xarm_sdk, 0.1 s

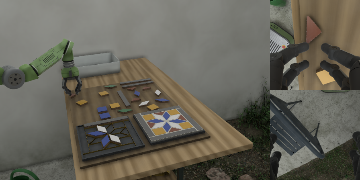R 445 -267 137, 0 0 -100, 0 100 0, 126, tips 18 -74 147, 18 74 147, -18 74 147, -18 -74 147. L 256 567 61, 1 -1 -100, 80 61 0, 19, tips 18 17 146, 18 -18 147, -18 -18 147, -18 18 147. Base. Camera 1052 -509 630, -33 85 -41, 94 35 -5
right.set_servo_cartesian([445.5, -267.3, 137.1, 179.9, -0.1, 180.0])
right.set_gripper_position(850)
right.move_thumb(18.4, -73.8, 146.7)
right.move_index(18.4, 73.6, 146.7)
right.move_middle(-18.4, 73.6, 146.7)
right.move_ring(-18.4, -73.6, 146.7)
left.set_servo_cartesian([255.6, 567.3, 60.6, -180.0, 0.6, 127.3])
left.set_gripper_position(131)
left.move_thumb(18.0, 17.5, 146.3)
left.move_index(18.4, -18.0, 146.8)
left.move_middle(-18.4, -18.1, 146.9)
left.move_ring(-18.4, 17.9, 147.1)
base.move(0.0, 0.0, 0.0)

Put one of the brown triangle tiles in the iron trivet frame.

right.set_servo_cartesian([445.5, -267.1, 137.2, 180.0, 0.0, 180.0])
left.set_servo_cartesian([230.0, 588.1, 52.7, -180.3, 0.2, 125.3])
left.set_gripper_position(134)
left.move_index(18.4, -18.0, 146.2)
left.move_middle(-18.4, -18.0, 146.9)
left.move_ring(-18.4, 17.9, 147.2)
base.move(0.1, 0.0, 0.0)
